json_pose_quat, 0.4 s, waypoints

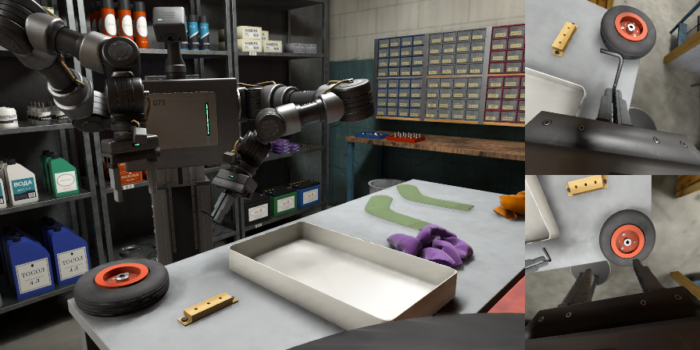R 488 -150 229, 0 1 -100, 46 -89 0, 70. L 410 40 123, 29 -58 -76, -86 -51 6, 4. Base. Camera 1403 -138 460, -93 28 -23, 30 95 -3
{"right": {"position": [0.488, -0.150, 0.229], "rotation": [0.003, -0.972, -0.236, -0.002], "gripper": 0.070}, "left": {"position": [0.410, 0.040, 0.123], "rotation": [0.194, 0.820, -0.456, 0.287], "gripper": 0.004}, "base": [0.000, 0.000, 0.000]}

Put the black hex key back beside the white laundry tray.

{"right": {"rotation": [0.002, -0.972, -0.235, -0.002]}, "left": {"position": [0.371, 0.085, 0.105], "rotation": [0.073, 0.878, -0.462, 0.104], "gripper": 0.001}}
